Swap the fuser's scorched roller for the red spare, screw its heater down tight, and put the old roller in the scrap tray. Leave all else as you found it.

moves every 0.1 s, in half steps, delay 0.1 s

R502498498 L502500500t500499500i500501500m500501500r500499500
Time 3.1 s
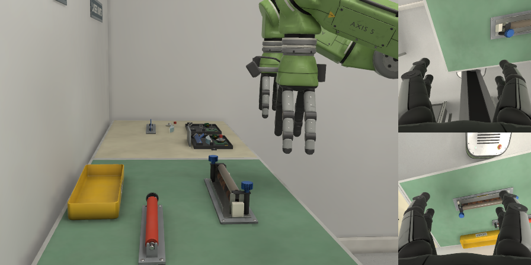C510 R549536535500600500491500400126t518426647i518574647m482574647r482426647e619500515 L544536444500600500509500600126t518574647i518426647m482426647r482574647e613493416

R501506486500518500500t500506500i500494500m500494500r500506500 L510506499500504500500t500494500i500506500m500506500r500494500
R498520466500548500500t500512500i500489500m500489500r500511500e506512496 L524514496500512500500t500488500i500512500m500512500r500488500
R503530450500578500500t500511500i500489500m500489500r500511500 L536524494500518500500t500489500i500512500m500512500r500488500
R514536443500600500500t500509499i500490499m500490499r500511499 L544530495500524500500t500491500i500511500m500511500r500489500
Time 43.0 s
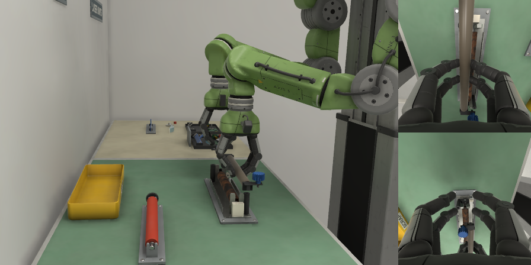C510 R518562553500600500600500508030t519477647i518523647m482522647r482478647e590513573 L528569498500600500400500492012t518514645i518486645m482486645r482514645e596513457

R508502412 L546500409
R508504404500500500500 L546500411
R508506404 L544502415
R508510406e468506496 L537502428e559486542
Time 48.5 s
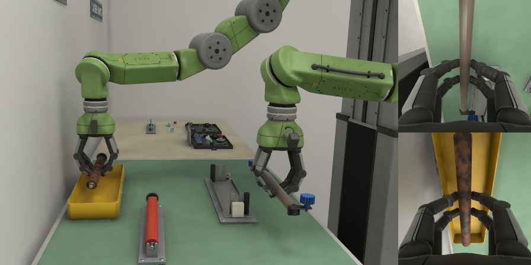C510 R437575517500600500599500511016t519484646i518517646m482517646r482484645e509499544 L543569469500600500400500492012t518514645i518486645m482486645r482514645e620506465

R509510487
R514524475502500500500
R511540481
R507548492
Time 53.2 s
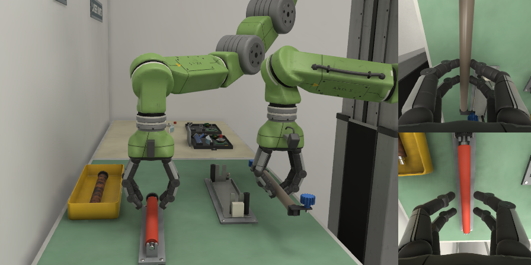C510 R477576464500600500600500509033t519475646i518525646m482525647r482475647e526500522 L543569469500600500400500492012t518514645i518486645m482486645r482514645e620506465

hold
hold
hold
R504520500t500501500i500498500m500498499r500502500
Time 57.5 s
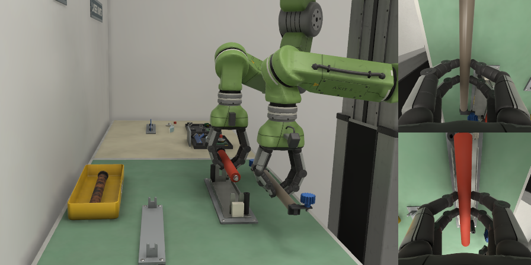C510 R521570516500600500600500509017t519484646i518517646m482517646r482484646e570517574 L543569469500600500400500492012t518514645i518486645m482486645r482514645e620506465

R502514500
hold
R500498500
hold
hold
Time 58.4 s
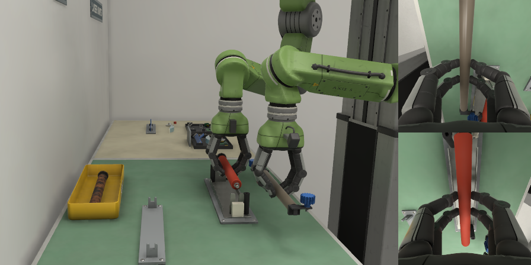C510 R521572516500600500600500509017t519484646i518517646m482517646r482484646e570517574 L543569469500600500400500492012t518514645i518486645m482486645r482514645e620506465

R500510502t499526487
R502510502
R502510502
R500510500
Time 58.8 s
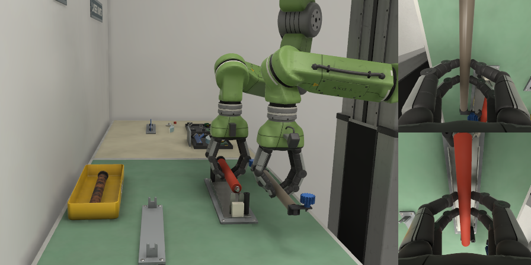C510 R521575516500600500600500510017t518484646i518517646m482517646r482484646e571517574 L543569469500600500400500492012t518514645i518486645m482486645r482514645e620506465

R500510500
R500510500
R500510502
R500508502
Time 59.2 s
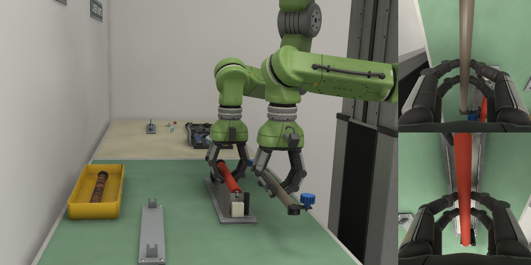C510 R521577516500600500600500510017t518484646i518517646m482516646r482484646e570518574 L543569469500600500400500492012t518514645i518486645m482486645r482514645e620506465

R500508500
R502510502
R502510502
R500510502
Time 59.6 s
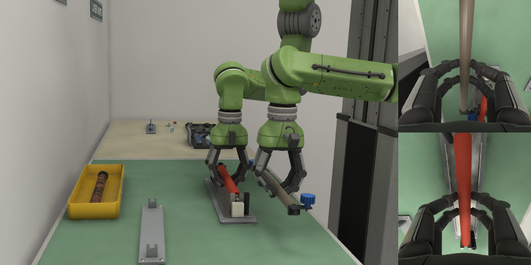C510 R521580516500600500600500510017t518484646i518517646m482516646r482484646e571518574 L543569469500600500400500492012t518514645i518486645m482486645r482514645e620506465

R500512502
R500510502
R500510502
R502510502
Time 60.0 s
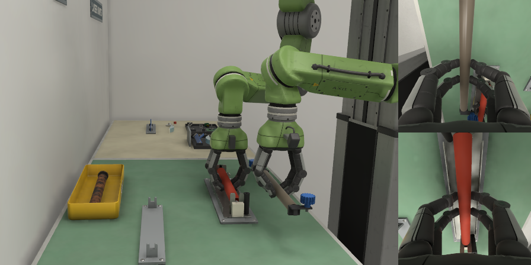C510 R521582516500600501600500509017t518484646i518516646m482517646r482484646e570518574 L543569469500600500400500492012t518514645i518486645m482486645r482514645e620506465

hold
hold
hold
hold
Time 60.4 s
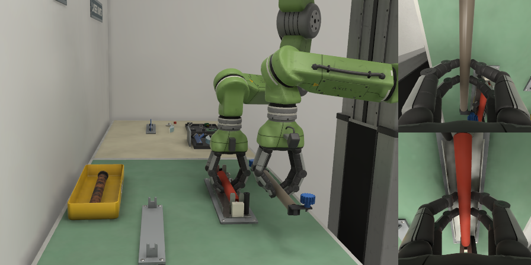C510 R521583516500600500600500510017t518484646i518516646m482516646r482484646e571518574 L543569469500600500400500492012t518514645i518486645m482486645r482514645e620506465

R500502502t500520491i500470485m500470485r500529486
Rt500507497i500489496m500489496r500510496
Rt500499500i500500501m500500501r500499500
Rt500499500i500501500m500501500r500499500
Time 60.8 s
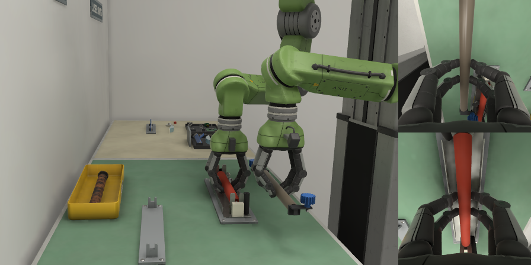C510 R521583516500600500600500509018t518483646i518517646m482517646r482483646e571518574 L543569469500600500400500492012t518514645i518486645m482486645r482514645e620506465

Rt500499500i500501500m500501500r500499500
R500502500t500498500i500502499m500502499r500499500
Rt500497500i500503500m500503500r500497500
Rr500498500
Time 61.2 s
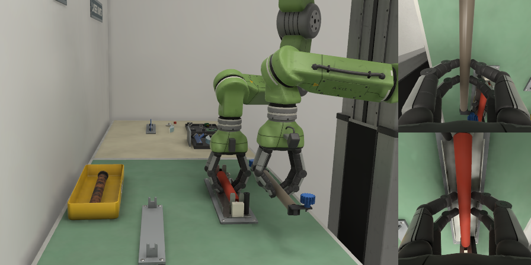C510 R521584516500600500600500510023t518480646i518519646m482519646r482481646e571519574 L543569469500600500400500492012t518514645i518486645m482486645r482514645e620506465

Rr500498500
Rt500499500i500502500m500502500r500498500
R500496500
R500480502t500499500
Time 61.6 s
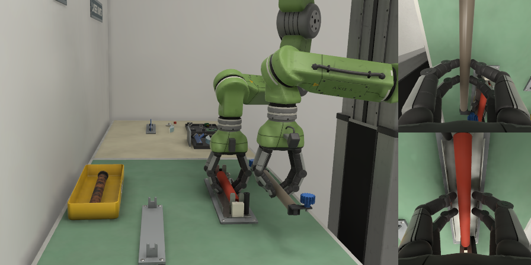C510 R521583516500600500600500510028t518478646i518522646m482522646r482478646e571518574 L543569469500600500400500492012t518514645i518486645m482486645r482514645e620506465

R500458502
R500432504500490500500
R501416512500476500500 L500498504
R497422542500452500500 L490498523
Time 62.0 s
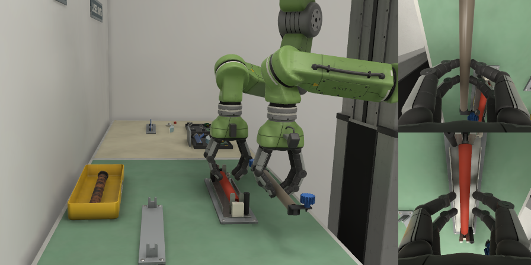C510 R521570517500600500598501518029t518477646i518523646m482523646r482477646e571516575 L543569469500600500400500491012t518514645i518486645m482486645r482514645e620506465

R493442576502428500500 L479500545
R492468596502418500500 L465500568
R491488606502414498500 L458498585502500500500
R491498610502414500500 L454498593
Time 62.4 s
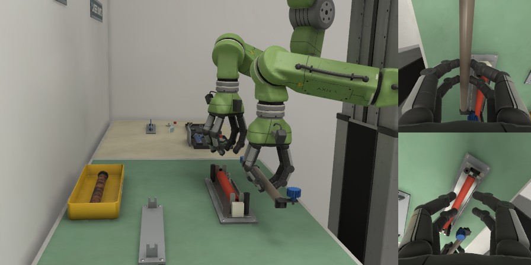C510 R519562533500600499578501563029t518477646i518523646m482523646r482477646e579512578 L538570481500600500400500492012t518514645i518486645m482486645r482514645e613509458

R491500606502418500500 L454498593
R494500590502436500500 L454498593504500502500
R496500564502458500500e524492470 L454498589
R498500536502478500500e511500483 L458500583
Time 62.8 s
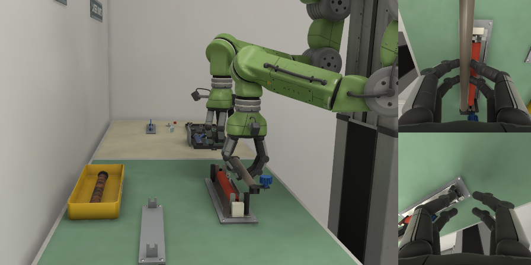C510 R517561554500600499533501594029t518477646i518523646m482523646r482477646e592506571 L527570503499600501400499492012t518514645i518486645m482486645r482514645e590516460

R499500512502492500500e502502494 L463500572
R502500502e502502502 L477510545e471504520
L491518517
L500514502
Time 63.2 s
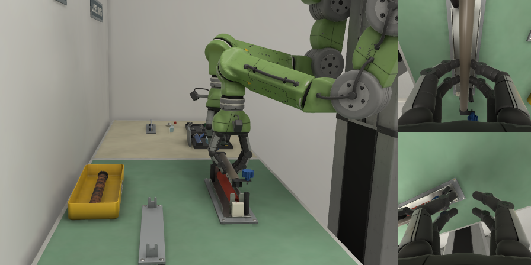C510 R517561556500600500529500596029t518477646i518523646m482523646r482477646e592507570 L521571514499600501400499492012t518514645i518486645m482486645r482514645e582518465

R502500498
hold
L500498500
hold
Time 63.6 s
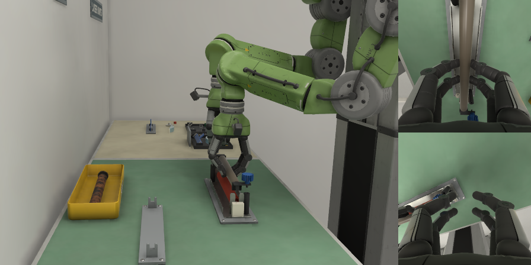C510 R517561556500600500530500595029t518477646i518523646m482523646r482477646e592507570 L521573514499600501400499491012t518514645i518486645m482486645r482514645e582518465

hold
R500500500
R498500498
hold
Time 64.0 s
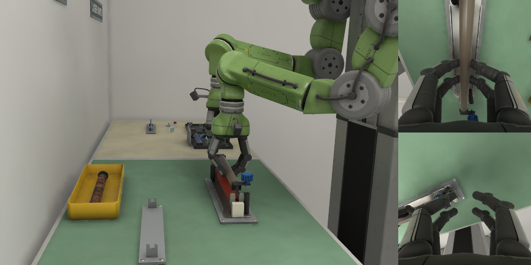C510 R517562556500600500530500595029t518477646i518523646m482523646r482477646e592507570 L521573514499600501400499492012t518514645i518486645m482486645r482514645e582518465

hold
hold
L502500500502500500500
L502504498502500502500
L500508498
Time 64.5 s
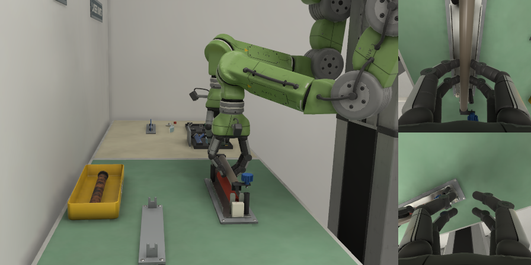C510 R517562556500600500530500595029t518477646i518523646m482523646r482477646e592507570 L521573514498600502400498492012t518514645i518486645m482486645r482514645e582518465

L500508498
L500504496
L503500492
L502502494
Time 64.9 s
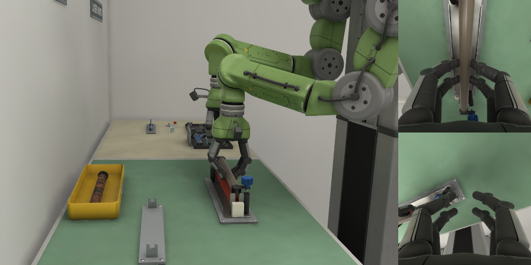C510 R517562556500600500530500595029t518477646i518523646m482523646r482477646e592507570 L521574513498600502400498492012t518514645i518486645m482486645r482514645e582518465

L500506498496500500500
L502508498
L502508500496500500500
L500508500
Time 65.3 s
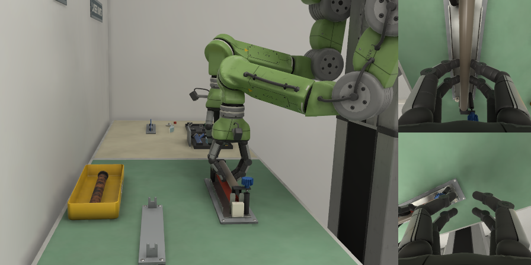C510 R517562556500600500530500595029t518477646i518523646m482523646r482477646e592507570 L521576513498600500400498491012t518514645i518486645m482486645r482515645e582518465

L500508500
L500508500
L502508500
L502504500
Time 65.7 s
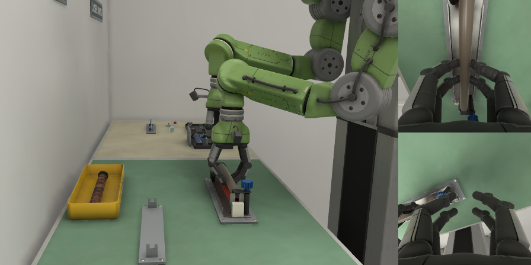C510 R517562556500600500530500595029t518477646i518523646m482523646r482477646e592507570 L521578513498600499400498491012t518514645i518486645m482486645r482515645e582518465

hold
L500500500
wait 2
Lt500488495i500521490m500519492r500480491
Lt500499500i500501500m500501500r500499500
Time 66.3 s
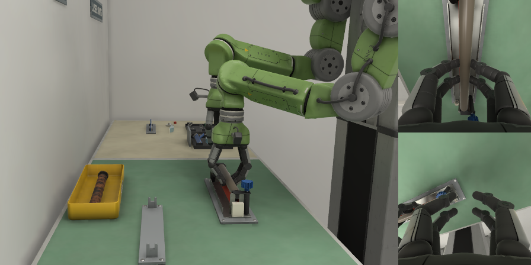C510 R517562556500600500530500595029t518477646i518523646m482523646r482477646e592507570 L521578513498600499400498491012t518515645i518486645m482486645r482515645e582519465

Lt500501500i500499500m500499500r500501500
Lt500501500i500499500m500499500r500501500
Lt500501500i500499500m500499500r500501500
Lt500502500i500498500m500498500r500502500
Lt500505500i500494500m500494500r500505500
Lt500505500
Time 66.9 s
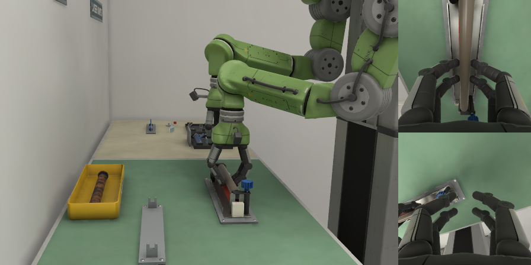C510 R517562556500600500530500595029t518477646i518523646m482523646r482477646e592507570 L521578513498600499400498492019t518518646i518483646m482483646r482518646e582519465

hold
Li500498501m500498501
L500492500
L500476500
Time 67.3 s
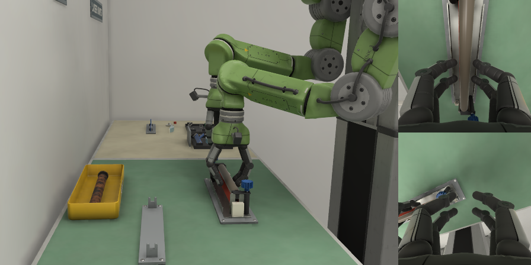C510 R517562556500600500530500595029t518477646i518523646m482523646r482477646e592507570 L521578513498600499400498492029t518523646i518477647m482478647r482522646e582519465

L502458498500484500500m500499500r500501501
L502446494500454500500
L505446488500426498500
L507456478500408498500
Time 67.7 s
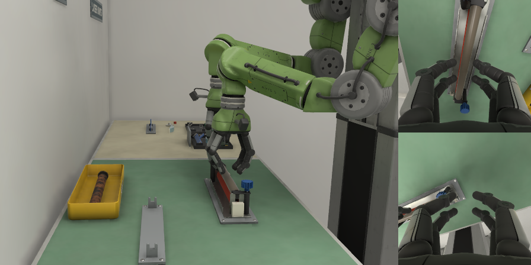C510 R517562556500600500530500595029t518477646i518523646m482523646r482477646e592507570 L522567512499600499408498461029t518523646i518477647m482477647r482523647e582517465

L508466470500398498500
L510474463500394500500
L513484459500394500500
L513490457500394498500
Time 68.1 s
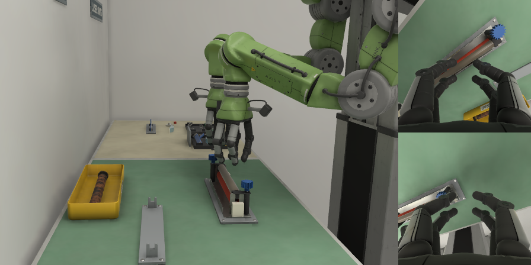C510 R517562556500600500530500595029t518477646i518523646m482523646r482477646e592507570 L523562506499600499454499411029t518523646i518477647m482477647r482523647e584517464

L513494455500394498500
L513498455498394500500
R500498494500480500500 L513500455498394500500
R497496482500446500500 L513500455500394500500
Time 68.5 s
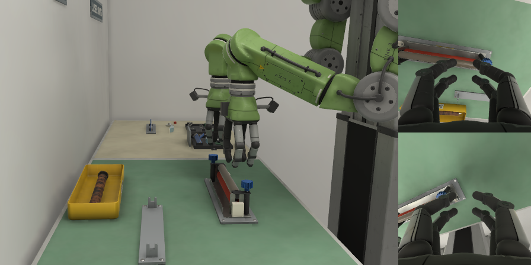C510 R517561556500600500528500596029t518477646i518523646m482523646r482477646e592507570 L526560496500600499532499405029t518523646i518477647m482477647r482523647e590518461

R496498472500420500500 L513500455500394500500
R494498468500408500500 L513500455500394500500
R494502470500404500500 L513502455500394500500
R496512476500402500500 L511506457498394500500
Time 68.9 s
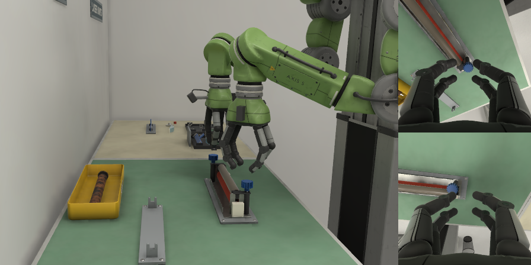C510 R516561549500600501459500591029t518477646i518523646m482523646r482477646e588506573 L529561485500600501594500467029t518523646i518477647m482477647r482523647e599518460

R499524484500410500500 L510520465498402500500
R499532492498428500500 L505538478498418500500
R500534498498454500500 L503544490500446500500
R500528500 L502536498500476502500
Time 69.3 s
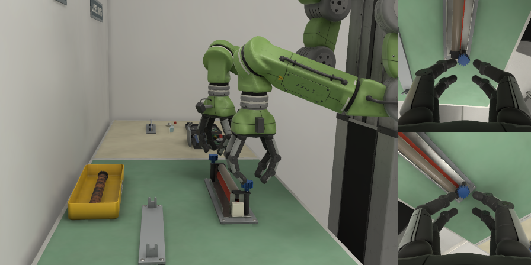C510 R515568547500600500418500557029t518477646i518523646m482523646r482477646e587506574 L530567479501600500596499527029t518523646i518477647m482477647r482523647e604519461

R500518500500496502500 L502522500
R500508500
hold
hold
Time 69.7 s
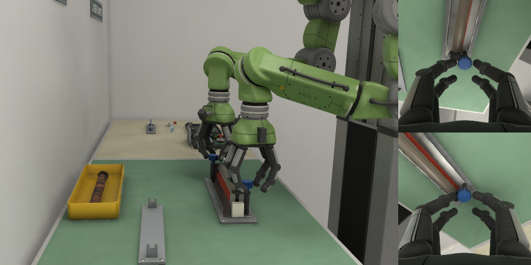C510 R515570547500600500417499556029t518477646i518523646m482523646r482477646e587507574 L531570479500600500596500529029t518523646i518477647m482477647r482523647e605519461

Rt500502500i500498500m500498500r500502500 L500500500t500498501i500502500m500502500r500498500
Rt500505499i500493498m500493498r500507498 Lt500496499i500508498m500508498r500492498
Rt500501500i500499500m500498500r500501500 Lt500499500i500503500m500502500r500497500
Rt500504501i500496501m500496501r500504501 Lt500495500i500505500m500504500r500495500
Rt500503501 Lt500497501i500499501m500503501r500496501
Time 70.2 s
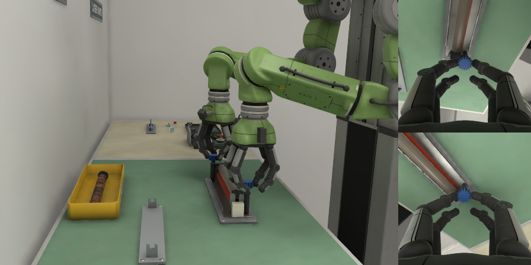C510 R515570547500600500417499556024t518480646i518520646m482519646r482481646e587507574 L531570479500600500596500529023t518520646i518481646m482481646r482519646e605519461

Rt500504500i500496500m500496500r500504500 L500500500t500496500i500499500m500504500r500495500
Rt500505498i500493498m500493498r500506498 Lt500497499i500506498m500504499r500496498
R498500500t500516493i500478490m500479490r500520490 Lt500486494i500522491m500517492r500482491
Rt500525488i500465481m500468482r500532482 Lt500477489i500534483m500530484r500470483
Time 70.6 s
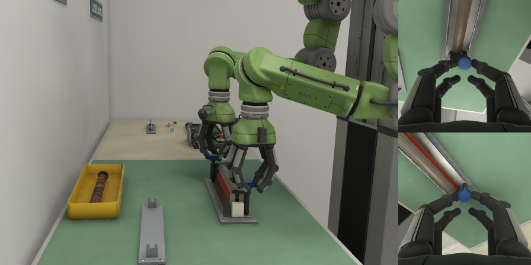C510 R515570547500600500417500556019t518483647i518517647m482510644r482490644e587507574 L531570479500600500596500529019t518517647i518482646m482488645r482510644e605519461

R500500500500508500500t500528485i500462477m500470481r500530481 L498500500500508500500t500472485i500539477m500531480r500469480
R504500494500550500500t500529485i500462477m500475484r500525484 L492500499500550500500i500538478m500525485r500476485
R509500489500594500500i500462478r500525485 L484500499500594500500t500472486i500538478m500526485r500475485
R507500484500614500500 L482500503500614500500
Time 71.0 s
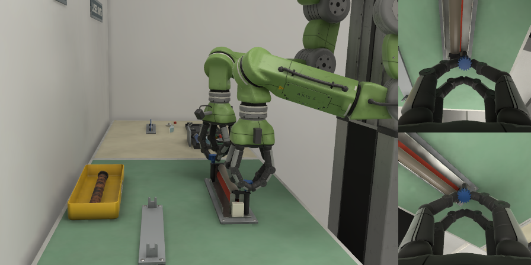C510 R516570546500600500434500575017t518483646i518516646m482505641r482495641e587507574 L529571479500600500600500504017t518516646i518483646m482494642r482504641e604519461

R505500484500620500500t500528486 L482500507500618500500m500526484
R501500482500620502500 L485500511500618500500
R497500482500618502500 L487500513500618500500t500474487i500537479m500524485r500476485
R493500486500618500500 L491500515500618500500i500537480r500477486
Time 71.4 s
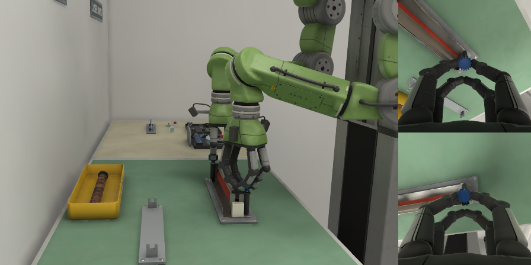C510 R517570542500600501517500599017t518484646i518517646m482505642r482495642e586510576 L526571480500600500566500425017t518516646i518483646m482494642r482504642e600519462

R489500487498620500500t501527487i500463479m500476486r500524486 L495500518500620500500t500475488i500536480m500523486r500478486
R487500489500620500500 L499500518500620500500
R485500491500618500500 L503500518500618500500t500476488i500536481m500522487r500478487
R482500497500618500500t500526487i500465480m500477486r500522486 L507500516500618500500
